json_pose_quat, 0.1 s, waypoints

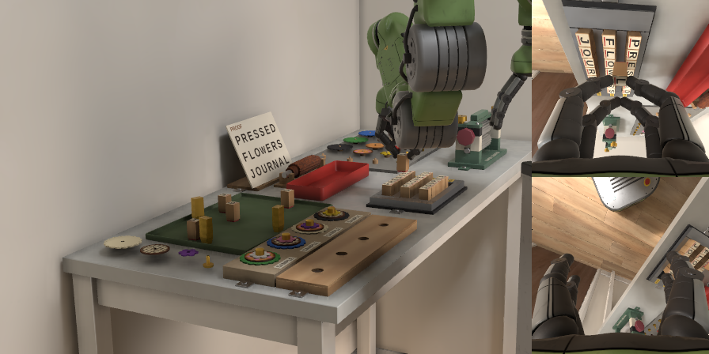R 341 -154 176, 0 0 -100, 34 94 0, 126, tips 18 -74 147, 18 74 147, -18 74 147, -18 -74 147. L 493 47 110, 23 -24 -94, 71 70 0, 15, tips 18 14 146, 18 -17 146, -18 -5 147, -18 7 146. Base. Camera -1139 847 497, 93 -28 -24, -30 -95 -3
{"right": {"position": [0.341, -0.154, 0.176], "rotation": [0.001, 0.175, 0.985, -0.001], "gripper": 0.126, "thumb": [0.018, -0.074, 0.147], "index": [0.018, 0.074, 0.147], "middle": [-0.018, 0.074, 0.147], "ring": [-0.018, -0.074, 0.147]}, "left": {"position": [0.493, 0.047, 0.110], "rotation": [0.156, 0.382, 0.909, -0.065], "gripper": 0.015, "thumb": [0.018, 0.014, 0.146], "index": [0.018, -0.017, 0.146], "middle": [-0.018, -0.005, 0.147], "ring": [-0.018, 0.007, 0.146]}, "base": [0.000, 0.000, 0.000]}

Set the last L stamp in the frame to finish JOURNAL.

{"right": {"rotation": [-0.003, 0.170, 0.985, -0.002]}, "left": {"position": [0.510, -0.052, 0.095], "rotation": [0.155, 0.390, 0.905, -0.070], "gripper": 0.001, "thumb": [0.018, 0.006, 0.143], "index": [0.018, -0.004, 0.142], "middle": [-0.018, 0.008, 0.140], "ring": [-0.018, -0.006, 0.140]}, "base": [0.000, 0.000, -0.001]}
